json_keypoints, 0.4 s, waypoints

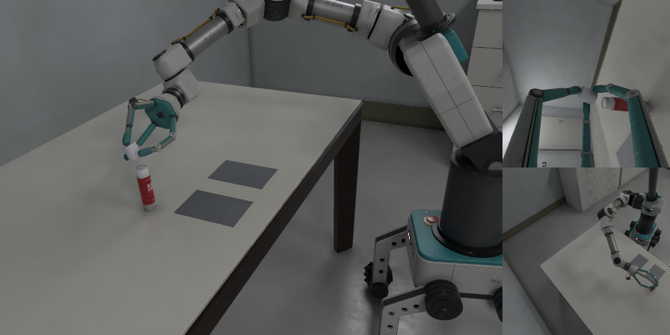R 797 288 787, 8 99 -12, -34 -8 -94, 28, tips 0 -19 198, 18 11 199, -18 11 199. Base. Camera 379 1041 1194, 19 -85 -50, -98 -18 -6
{"arm": {"points": [787.1, 168.8, 801.5, 805.2, 289.5, 810.1, 788.6, 285.6, 764.9], "thumb": [0.0, -19.0, 198.3], "index": [18.0, 10.8, 198.7], "middle": [-18.4, 11.1, 199.1]}, "base": [0.0, 0.0, 0.000]}

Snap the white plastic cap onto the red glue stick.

{"arm": {"points": [787.4, 169.7, 797.5, 803.4, 289.8, 799.1, 791.9, 287.1, 767.9], "thumb": [0.0, -14.9, 197.3], "index": [4.1, 6.0, 194.2], "middle": [-4.6, 6.9, 195.1]}, "base": [0.0, 0.3, 0.000]}
